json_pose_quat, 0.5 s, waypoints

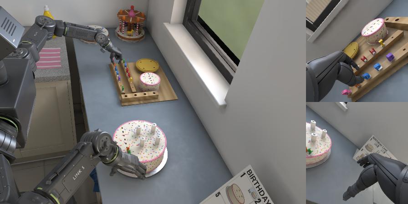R 462 -259 1133, 0 0 -100, 100 0 0, 81, tips 13 -10 103, 18 89 104, 3 90 105, -11 90 102, -24 88 86. L 484 607 976, 0 0 -100, -99 -13 0, 11, tips 13 -23 104, 13 -56 106, 5 -37 63, -8 -34 55, -19 -34 49. Base. Camera 371 -753 1909, 20 72 -67, 98 -16 12
{"right": {"position": [0.462, -0.259, 1.133], "rotation": [0.000, 0.708, 0.707, 0.000], "gripper": 0.081, "thumb": [0.013, -0.010, 0.103], "index": [0.018, 0.089, 0.104], "middle": [0.003, 0.090, 0.105], "ring": [-0.011, 0.090, 0.102], "little": [-0.024, 0.088, 0.086]}, "left": {"position": [0.484, 0.607, 0.976], "rotation": [0.000, 0.752, -0.659, 0.003], "gripper": 0.011, "thumb": [0.013, -0.023, 0.104], "index": [0.013, -0.056, 0.106], "middle": [0.005, -0.037, 0.063], "ring": [-0.008, -0.034, 0.055], "little": [-0.019, -0.034, 0.049]}, "base": [0.000, 0.000, 0.000]}

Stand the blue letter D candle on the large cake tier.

{"right": {"rotation": [-0.001, 0.708, 0.707, 0.001]}, "left": {"position": [0.486, 0.606, 0.936], "rotation": [0.002, 0.755, -0.655, -0.002], "gripper": 0.001, "thumb": [0.013, -0.030, 0.104], "index": [0.013, -0.048, 0.105], "ring": [-0.008, -0.033, 0.055], "little": [-0.018, -0.033, 0.050]}}
